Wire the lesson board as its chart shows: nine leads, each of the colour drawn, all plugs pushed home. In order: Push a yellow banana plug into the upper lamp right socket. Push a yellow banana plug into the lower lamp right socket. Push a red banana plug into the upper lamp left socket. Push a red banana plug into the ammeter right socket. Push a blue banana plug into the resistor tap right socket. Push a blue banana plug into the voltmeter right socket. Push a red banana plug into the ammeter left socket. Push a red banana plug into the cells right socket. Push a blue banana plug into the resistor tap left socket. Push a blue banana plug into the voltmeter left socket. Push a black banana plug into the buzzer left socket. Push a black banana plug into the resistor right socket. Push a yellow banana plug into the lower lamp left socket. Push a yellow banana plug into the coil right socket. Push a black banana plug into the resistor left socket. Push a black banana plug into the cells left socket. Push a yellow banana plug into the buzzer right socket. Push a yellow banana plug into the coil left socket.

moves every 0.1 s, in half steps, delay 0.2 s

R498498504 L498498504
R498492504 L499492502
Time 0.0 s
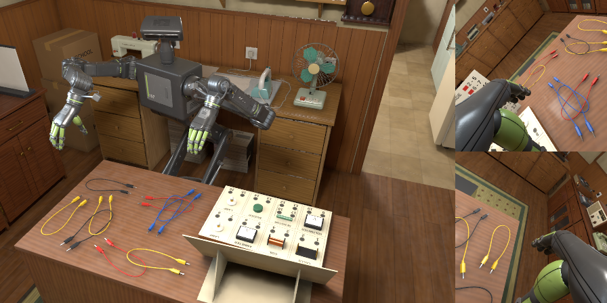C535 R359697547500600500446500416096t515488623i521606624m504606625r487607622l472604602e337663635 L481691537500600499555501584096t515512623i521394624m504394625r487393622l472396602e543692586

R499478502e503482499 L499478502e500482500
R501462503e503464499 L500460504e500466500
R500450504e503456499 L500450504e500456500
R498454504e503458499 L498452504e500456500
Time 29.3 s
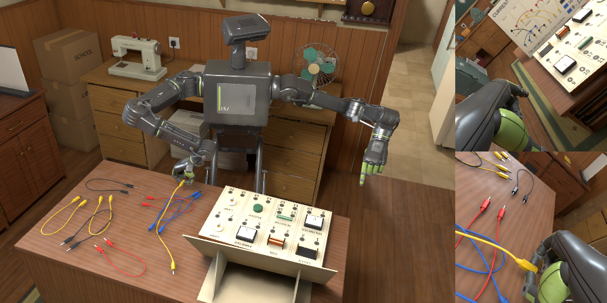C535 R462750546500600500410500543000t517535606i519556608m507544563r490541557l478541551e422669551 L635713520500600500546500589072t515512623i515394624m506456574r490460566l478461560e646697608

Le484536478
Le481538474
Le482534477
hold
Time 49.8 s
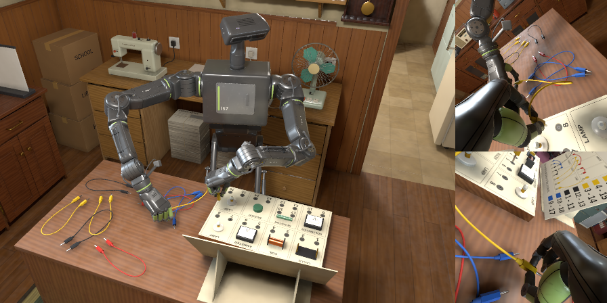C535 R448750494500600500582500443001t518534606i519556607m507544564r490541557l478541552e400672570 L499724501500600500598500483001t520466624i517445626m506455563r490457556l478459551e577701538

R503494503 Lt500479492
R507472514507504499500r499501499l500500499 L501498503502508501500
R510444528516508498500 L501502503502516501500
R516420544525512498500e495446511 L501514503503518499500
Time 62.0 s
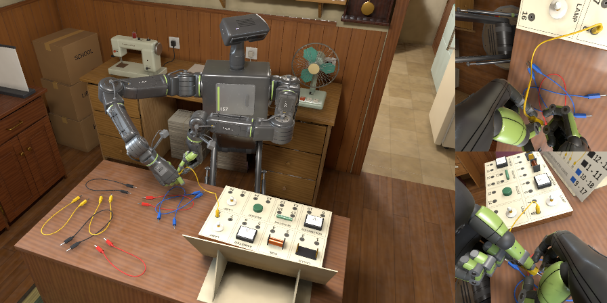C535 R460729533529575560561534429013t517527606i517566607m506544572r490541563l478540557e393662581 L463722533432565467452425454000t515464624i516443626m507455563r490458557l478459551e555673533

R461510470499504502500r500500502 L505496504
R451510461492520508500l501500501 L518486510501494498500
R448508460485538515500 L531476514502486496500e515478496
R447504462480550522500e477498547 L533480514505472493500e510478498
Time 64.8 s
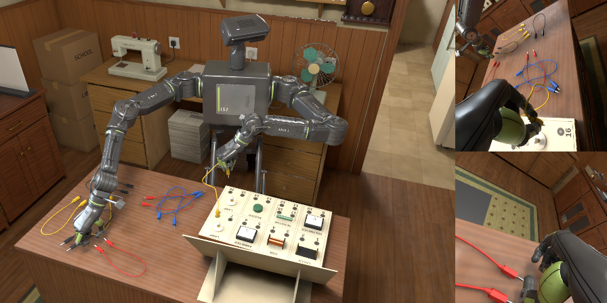C535 R391751468501600500435500424012t517528606i517566607m506543574r490540566l478539560e409675560 L509723537504600500596497529000t515464624i516443626m507455563r490458557l478459551e607679540

L507564503
L502558501
L502542501500500500500
L501522503e501508503
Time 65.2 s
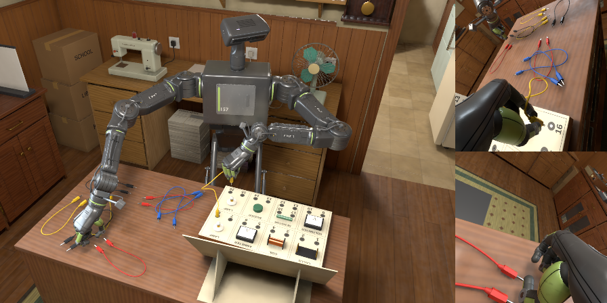C535 R391751468501600500435500424012t517528606i517566607m506543574r490540566l478539560e409675560 L511735537499600501591500542000t515464624i516443626m507455563r490458557l478459551e610688543

hold
hold
hold
hold
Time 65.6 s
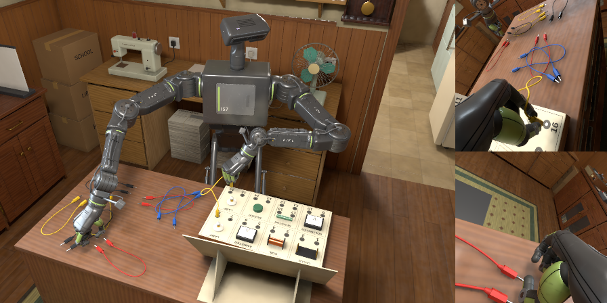C535 R391751468500600500435500424012t517528606i517566607m506543574r490540566l478539560e410675560 L511738537499600501591500542000t515464624i516443626m507455563r490458557l478459551e610689544

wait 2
L501504503500500504500
L501508503503500508500
L504506502501500507500
L502502501
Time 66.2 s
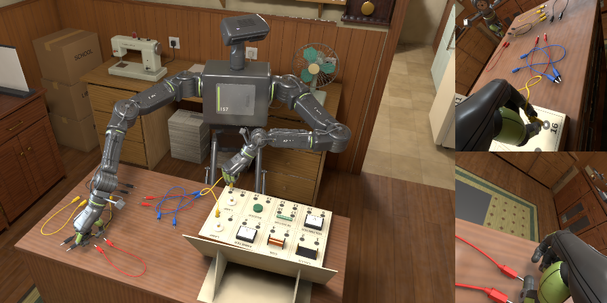C535 R391751468501600500435500424012t517528606i517566607m506543574r490540566l478539560e410675560 L511739537496600502591502542000t515464624i516443626m507455563r490458557l478459551e611690545

L500504500
L500506500
L500506500
L500506500
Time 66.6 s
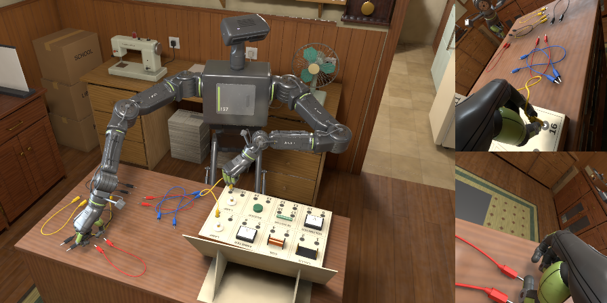C535 R391751468501600500435500424012t517528606i517566607m506543574r490540566l478539560e410675560 L511740537495600502591504542000t514464624i516443626m507455563r490458557l478459551e612691545

L502506501
L502506501
L502504501
hold
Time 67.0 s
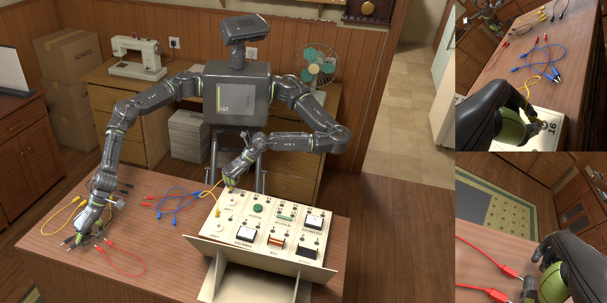C535 R391751468500600500435500424012t517528606i517566607m506543574r490540566l478539560e410675560 L510742536495600502591504542000t515464624i516443626m507455563r490458557l478459551e612692546

hold
L503508503t503476490i504527488r500499499
L503514503
L504518502
L504518502
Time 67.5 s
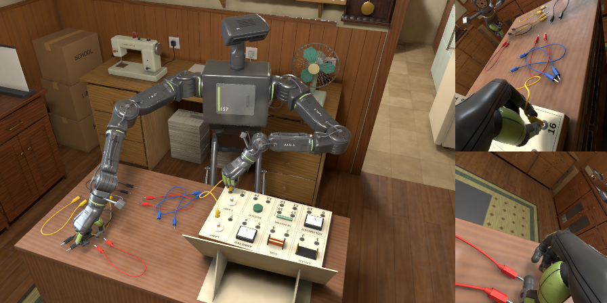C535 R391751468501600500435500424012t517528606i517566607m506543574r490540566l478539560e410675560 L510743537495600501591504542000t514464624i517443626m507455563r490457556l478459551e612693546

L505518504
L506522502
L506526502
L506528502
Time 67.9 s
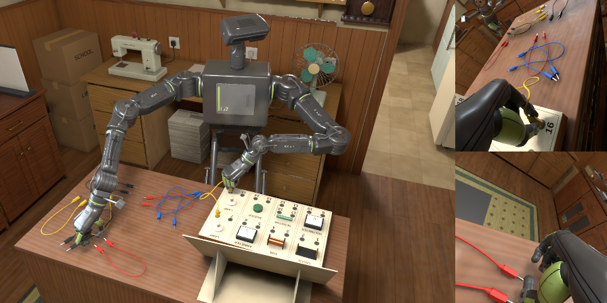C535 R391751469500600500435500424012t517528606i517566607m506543574r490540566l478539560e410675560 L510745537494600501591505542000t512463624i518444626m507455563r490457556l478459551e612695546

hold
hold
R487520516 L504512502
R476542531501500503500 L504502502
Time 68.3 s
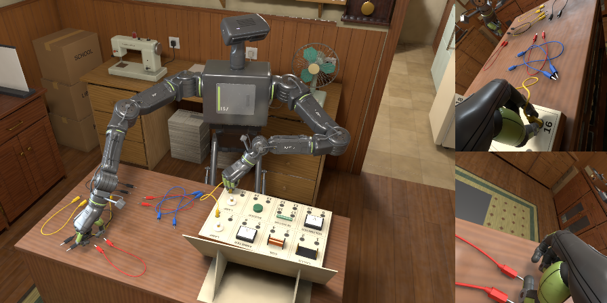C535 R391751469500600500435500424012t517528606i517566607m506543574r490540566l478539560e410675559 L510746537494600501591505542000t511464624i518444626m507455563r490457556l478459551e612695547

R479550528 L504500502t506483494i502519491m500501502r500501502l500500501
R493544512 L504498502t504497499i499504497m500500506r500501504l501501503
R514524493 L504498502t504506500i497493499m500502508r500503507l500501505
R530504480 Lt503507500i496491499m499501508r500502507l500501504
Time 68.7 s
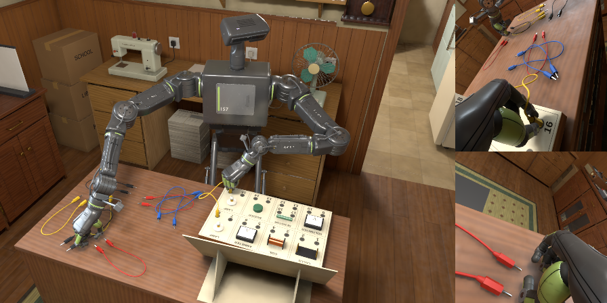C535 R387760473500600500435500424012t517528606i517566607m506543574r490540566l478539560e408680561 L510746536495600502591504542000t512464624i520444626m507456564r490458557l478459552e612695546

R535500476i500500501 Lt503507501i497491500
R533500475t500505500i500496501 L502494501i498495500m500500502l500500502
R522502485 L500476500t500501500i499499500m500500501r500500502
R510506498i500496500 L499454502l500500502
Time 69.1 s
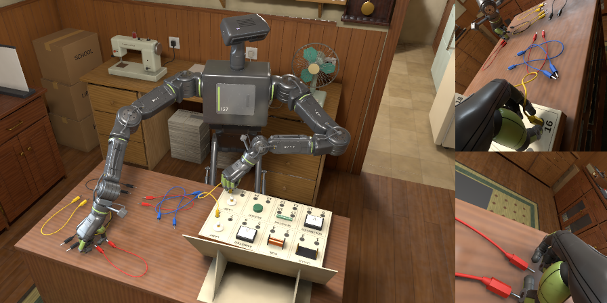C535 R392762469500600500435500424011t517528606i518565607m506543574r490540566l478539560e414682557 L511746537495600502591504542011t515472624i515435625m506457573r490460565l478460556e612695546

Ri501496500 L499434502
Ri500496501 L502426501e497452488
Rt500502501i500496501 L502438501l501501501
Ri500501501 L500454500
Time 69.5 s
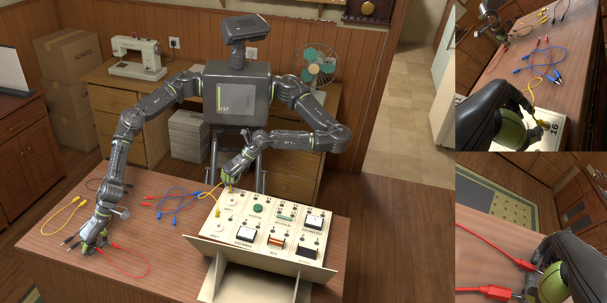C535 R394762467499600500435499424004t517533606i518561607m506543574r490540566l478539560e415683556 L511735537495600501591504542011t515472624i515435625m506457574r490460566l478460559e612687544

Rt501503498i500497498m500500499r500500499l501500499 L499474502
Rt502507496i502492496m500500497r500500497l501500497
Rt502510494i502489494
R503500503i502490496m500500497r500500497l501500497 L502500501
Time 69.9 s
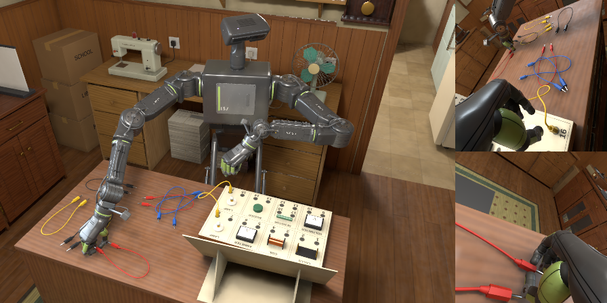C535 R394762467499600500435499424002t517535606i518560606m506543574r490540566l479539559e415683556 L511727537495600502591504542011t515472624i515435625m506457574r490460566l479461559e611684543

R503482503t501510496m500500497r500500497l501501497
R503458503i502490496m500500497r500500497
R501438503t501510495i501489495m500500497r500500497l500500498e484460506
R503436503t501511495m500500497r500501497l500500498e489456506
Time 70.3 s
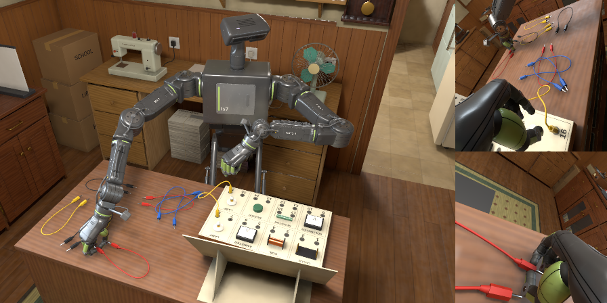C535 R394760467499600500435500424000t517536605i519558607m506543569r490540562l479539555e413680557 L511727536495600502591504542011t515472624i515435625m506457574r490460566l479461559e612684543

R503456503e494474504
Rm500500497r500501498l500501498
hold
hold
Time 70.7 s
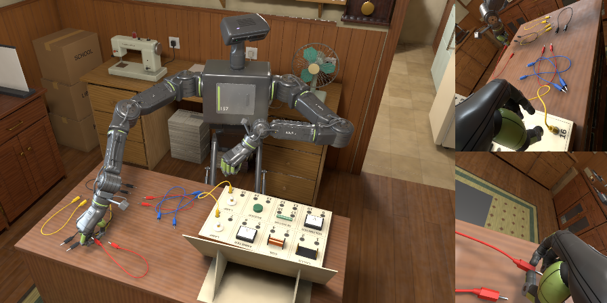C535 R394750467499600500435500424000t517536606i518558608m506544566r490540559l479540553e411674558 L511727537495600502591504542011t515472624i515435625m506457574r490460566l479461559e612683544

R518476510496498498500i503488493m500501499r500501499l500501499 L493494491506486496500
R538452519493494495500 L484492478515472491500
R552432525492492494500 L474488469520460485500
R565424531490490493500t502512494i495490494m500501499r500501499 L471488461523450482500
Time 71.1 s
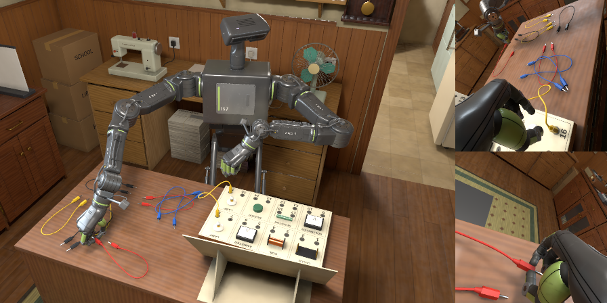C535 R396747468500600498436499423000t517536606i524557608m506544564r490541557l478541551e407670562 L509726535497600505587500549011t515472624i515435625m506457574r490460566l479461559e607683541

R580430537486488492500 L467486455528444481500
R591446542486486492500t504512493r499501499l500501500e471470542 L468486453531442483500e424476474
R600468546485484489500e476484535 L469486452532440488500e428478480
R606486548484482487500e478502530 L471488450533440490500
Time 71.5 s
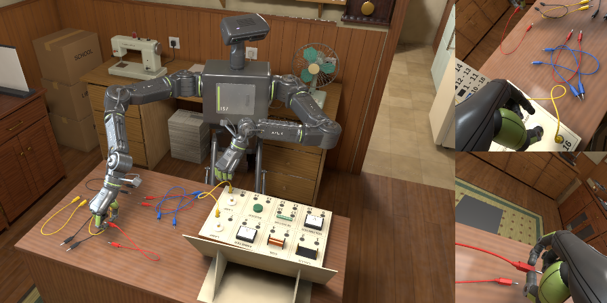C535 R412733475506599489442494419000t516536606i518557608m506545563r490542556l478541551e399661572 L503724526504597526562477576011t515472624i515435625m506457574r490460566l479461559e591678534

R606498548484482487500e484510521 L471488450535440495500
R606506548484484487500e491516511 L471490452535440500500
R600502546486484487500e492520508 L474490454533440504500
R593494542486484487500e497516503 L476488455532440507500
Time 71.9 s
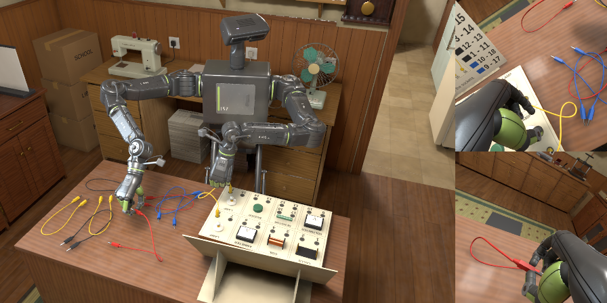C535 R434730485517596478452489413001t517536606i518557608m506545562r489543556l478542551e395663577 L495721516491586550521452585011t515472624i515435625m506457574r490460566l479461559e578677532

R574494535490488489500 L476490455532440512500
R553494523493492491500 L475490457530442515500
R529496513t503511494i503489492 L475490457529442519500
L474490458525440522500
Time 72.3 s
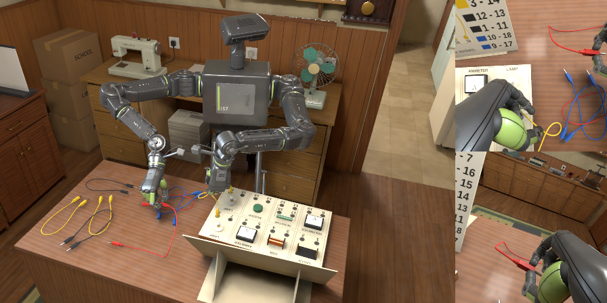C535 R453730493527592472460484410001t517536606i518557608m506545562r489543556l478542551e395666577 L488719506460570560488431572011t515472624i515435625m506457574r490460566l479461559e571679532

R501498503500498500500 L476492461524440526500
L477492464520440528500
L476496465517444527500
L475502472514454523500e506520502
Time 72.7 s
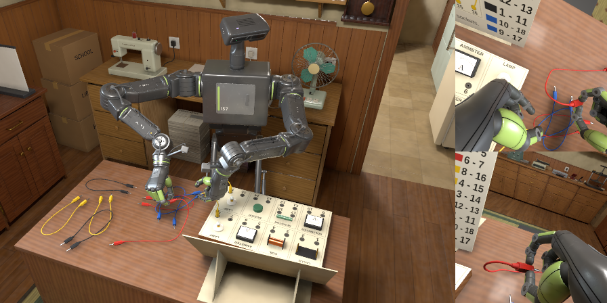C535 R455730494529591472461484409000t517535607i526556607m506545562r489543556l478542551e395666577 L480716496425548546475416547011t515472624i515435625m506457574r490460566l479461559e572685532

L474520484509472515500e492520503
Rt504512493i495490493 L476532494504488506500
L486522498
hold
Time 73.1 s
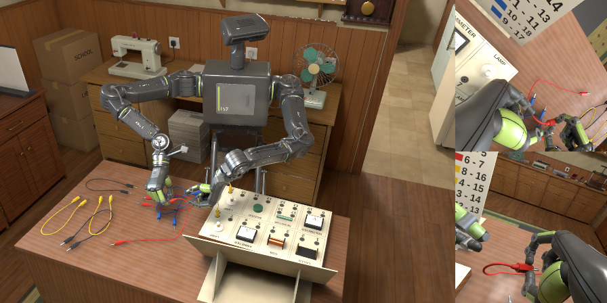C535 R455730494529591472461484409000t517535607i527555607m506545562r489543556l478542551e394666578 L474719490409533526476408532011t515472624i515435625m506457574r490460566l479461559e571690533

Ri494489493
hold
L503498503
Rt504512493i499489493
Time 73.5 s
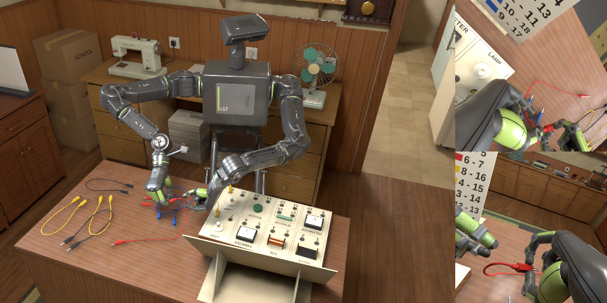C535 R454730494529591472461484409000t518535607i523556607m506545562r489543556l478542551e395666577 L473721489409532525476408532011t515472624i515435625m506457574r490460566l479461559e570690534

hold
Ri501490494
hold
hold
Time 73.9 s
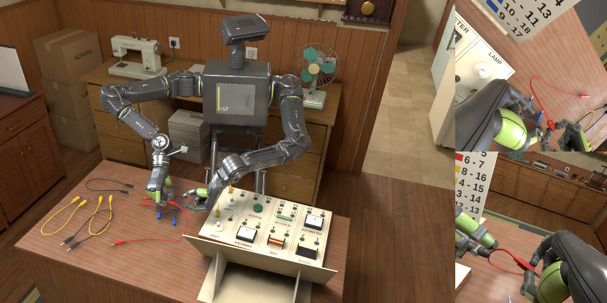C535 R455730494529591472461484409001t520535606i519557607m506545562r489543556l478542551e395666577 L473721489409532525476408532011t515472624i515435625m506457574r490460566l479461559e570690534

hold
hold
hold
hold
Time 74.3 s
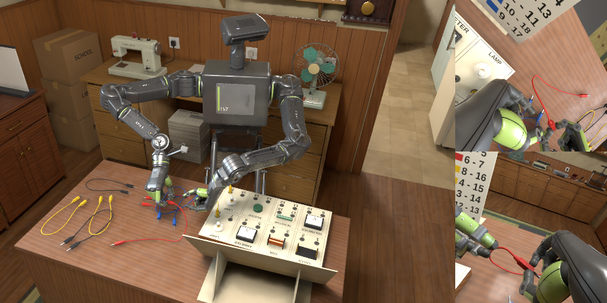C535 R455730494529591472461484409001t521535606i518557607m506545562r489543556l478542551e395666577 L473721489409532525476408532011t515472624i515435625m506457574r490460566l479461559e570690534

hold
Rt500512493
hold
hold
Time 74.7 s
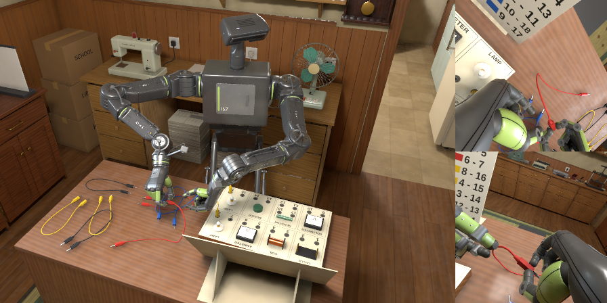C535 R455730494529591472461484409001t521535606i519557607m506545562r489543556l478542551e395666577 L473721489409532525476408532011t515472624i515435625m506457574r490460566l479461559e570690534

hold
L497500492506510501500
L491504485515522500500
R502498501 L486504487515524500500
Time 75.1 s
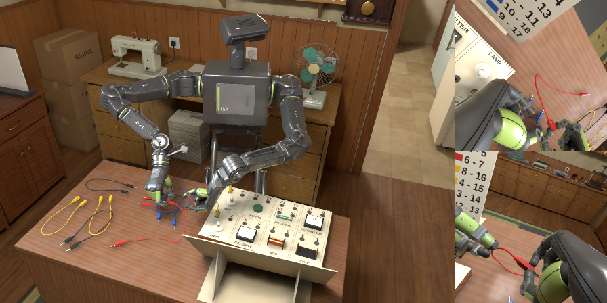C535 R455730494529591472461484409001t520536606i518557607m506545562r489543556l478542551e395666577 L473721489409532526476408531011t515472624i515435625m506457574r490460566l479461559e568690534

L485504494513520501500e413468510
L489502495509514500500e407460514
L486502503506510501500e411464524
L470508520e437484520
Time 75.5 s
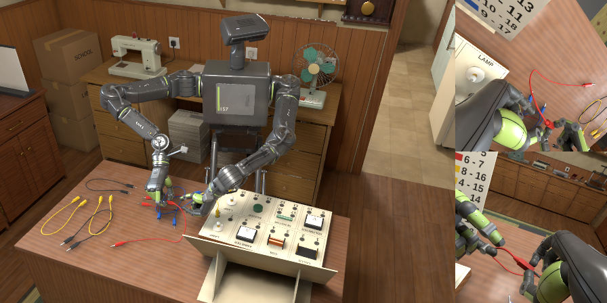C535 R454730493529592472461484409001t520535606i518557607m506545562r489543556l478542551e395666577 L469722487415528544481405524011t515472624i515435625m506457574r490460566l479461559e549683535

Rt499512494 L459512528
L464510523
L478508516
L489500510
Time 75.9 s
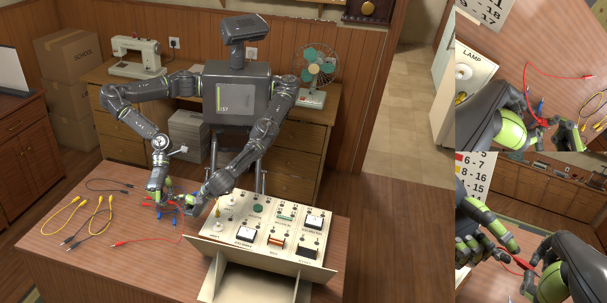C535 R455730494529591472461484409001t519536606i518557608m506545562r489543556l478542551e395666577 L462724490416527548483404523011t515472624i515435625m506457574r490460566l479461559e538681539

hold
L505496504
Lt500496500i501504500
hold
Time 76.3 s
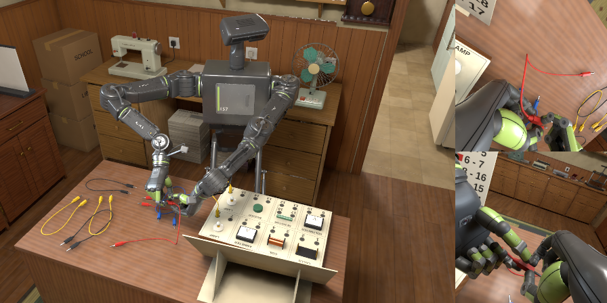C535 R455730493529591472461484409001t519536606i518557608m506545562r489543556l478542551e395666577 L459725491416527548482404523011t515472624i515435625m506457574r490460566l479461559e536681540

Lt499496500i500504500
Lt500496500i500504500
Li500505500
Lt500496500i500499500
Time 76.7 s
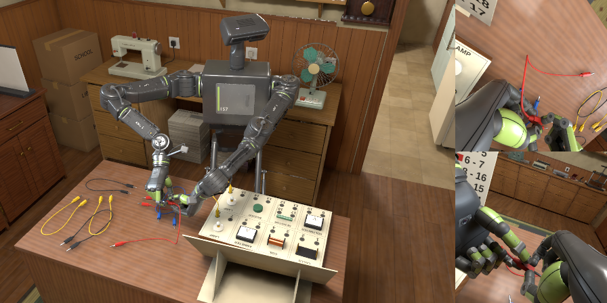C535 R455730493529591472461484409001t519536606i518557608m506545562r489543556l478542551e395666577 L459725491416527547482404523005t515467624i516438625m506457574r490460566l479461559e536681540

Lt500496500i500499500
Lt500496500
Ri502489493 Lt500498499i500505499
Lt501489496i502514496m500500498r500499498l500500498
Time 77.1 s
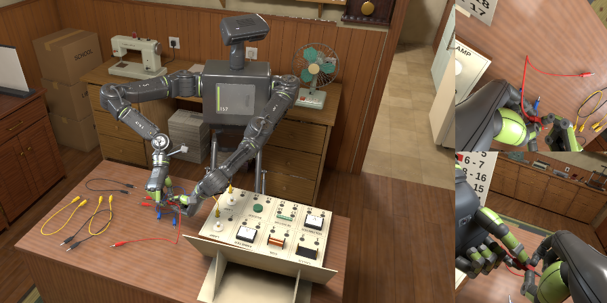C535 R455730494529591472461484409001t519536606i518557608m506545562r489543556l478542551e395666577 L459725491416527547482404523001t515464624i516438626m506457574r490460566l479461559e536681540

Lt502481493i504522492m500500497r500500497
Lt502479491i504524490m500500497r500500497l501500497
Lm500500497r500500497
Lt502479491m500500497r500500497l501499498
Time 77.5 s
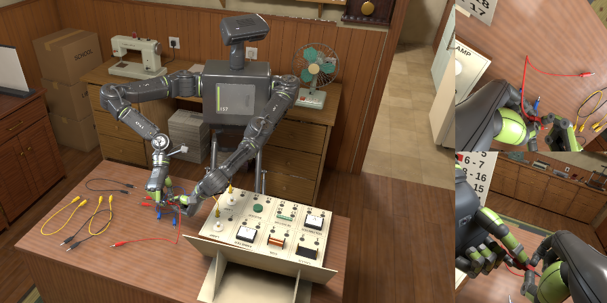C535 R455730493529591472461484409001t519536607i518557608m506545562r489543556l478542551e395666577 L459725491416527547482404523000t515462624i517441626m506457572r490460564l479461558e536681540

Lm500500497r500500497l501499498
Lt504484494i497514494m500500497r500500497l500500498
Lt505485494i498509496m500500497r500500497l500500498
Li499510495m500500497r500499497l500500498
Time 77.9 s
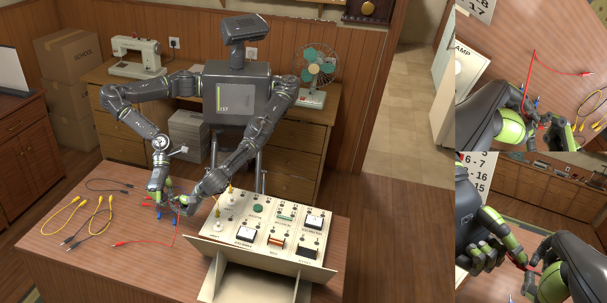C535 R455730494529592472461484409001t518535607i518557608m506545562r489543556l478542551e395666577 L459725491416527547483404523000t512456622i521454621m506457568r490460561l479460555e536681540

Lt505507503i497494504m500500508r500499507l500501506
Li498494504
Li499496503
Lt505502500i499493502
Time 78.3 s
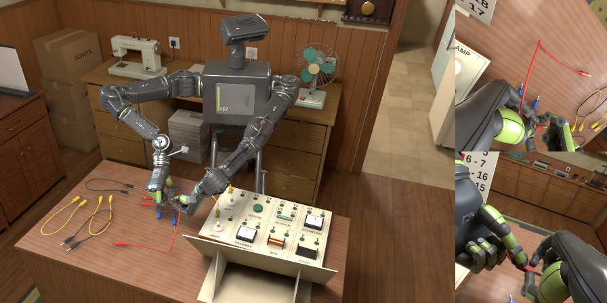C535 R455730494529592472462484409001t518535607i519557608m506545562r489543556l478542551e395666577 L459725491416527547483404523000t509461623i518454623m506457570r490460563l479461557e536681540

Lt504509500i497476501
Li497472500
Li496469498
Li497475500
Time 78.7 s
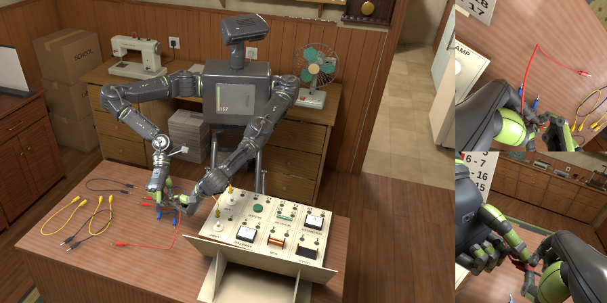C535 R455730494529592472461485409002t517535608i519557608m506545562r489543556l478542551e395666577 L459725491416526547483404523001t514469624i517449624m506456575r490459566l479461560e536681540

Li497486500
Li500506502
Li501513502
hold
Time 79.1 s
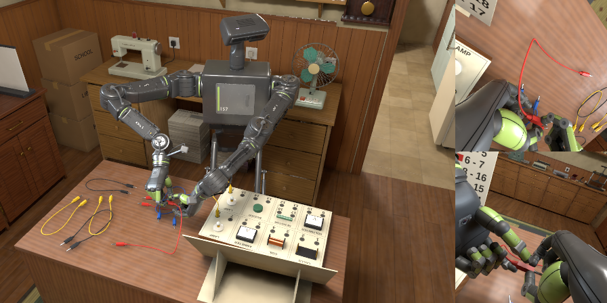C535 R455730493529591472461484409001t518535607i519557608m506545562r489543556l478542551e395666577 L459725491416527547482404523019t515473624i513420623m506456575r490459566l479461560e536681540

Li501507501
hold
hold
Rt500512493 L505496504
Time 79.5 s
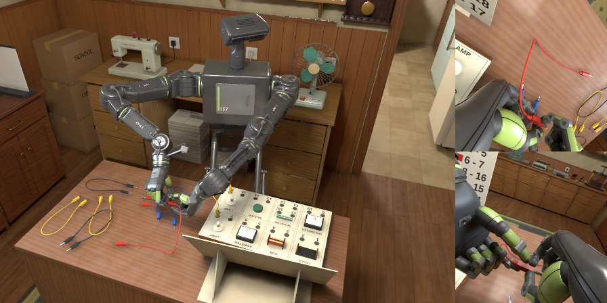C535 R455730493529591472461484409001t518535607i519557608m506545562r489543556l478542551e395666577 L459725491416527547482404523013t515473624i515433626m506457574r490459566l479461560e536681540

L522490494e492490503
L545484482e515494491
L553482479e525494487
L549484482e493478501
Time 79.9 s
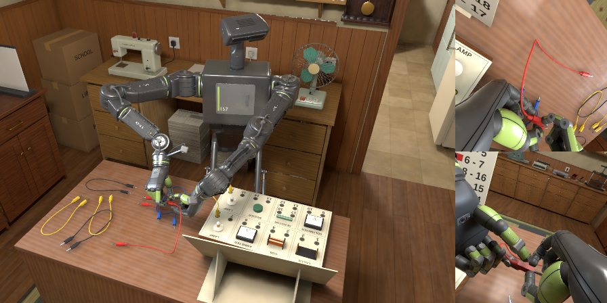C535 R455730494529591472461484409001t518535607i518557608m506545562r489543556l478542551e395666577 L462724489416527547482404523013t515473624i515434626m506457574r490459566l479461560e537680540

L538484488e483476510
L520490498e497488503
Le504498500
hold
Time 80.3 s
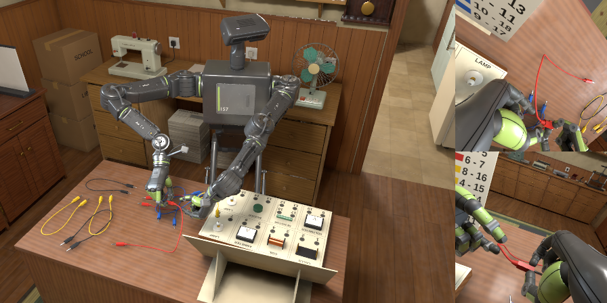C535 R455730493529592472461484409001t517535606i518557608m506545562r489543556l478542551e395666577 L471722485416527547482404523013t515473624i515434626m506457574r490459566l479461560e536676540

hold
L501502503504496506500e548538484
L502510505509492510500
L506516511510490513500
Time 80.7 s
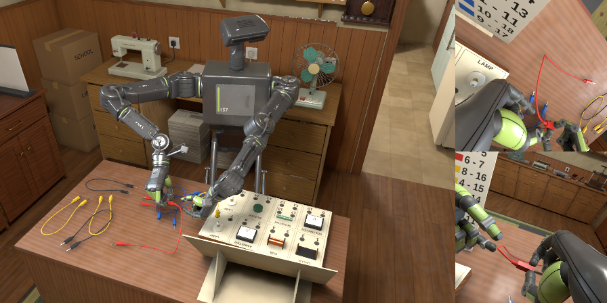C535 R455730494529591472461484409001t517535606i518557608m506545562r489543556l478542551e395667577 L470721484416526547483404523013t515473624i515434626m506457574r490459566l479461560e540679538

L497514516510486517500
L488518523514484519500
L471514527510488513500e518532504
L455506528e489498500
